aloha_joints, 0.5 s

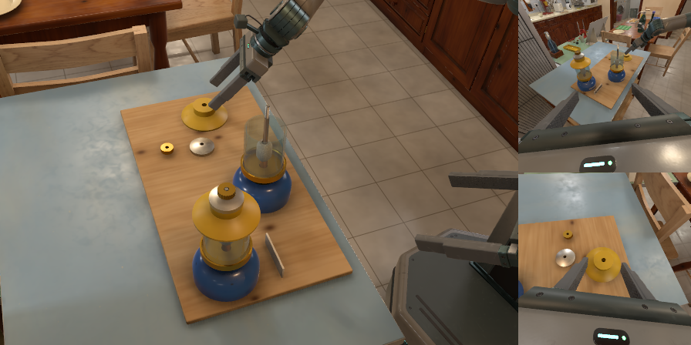R joints 62 74 -71 106 -136 68 71, 648 -578 87, 54 -31 -78, -50 -87 0, 79. L joints 51 31 -24 119 -101 81 1, 611 69 303, 35 -79 -51, -90 -44 7, 128. Torso joints 717. Camera 1146 358 929, -39 -57 -73, -85 52 5
[0.895, 0.542, -0.411, 2.080, -1.771, 1.416, 0.012, 1.00, 1.081, 1.297, -1.245, 1.858, -2.369, 1.184, 1.234, 0.62, 0.717]

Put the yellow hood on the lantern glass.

[0.895, 0.542, -0.411, 2.079, -1.772, 1.416, 0.012, 1.00, 1.050, 1.247, -1.253, 1.748, -2.392, 1.114, 1.209, 0.62, 0.717]
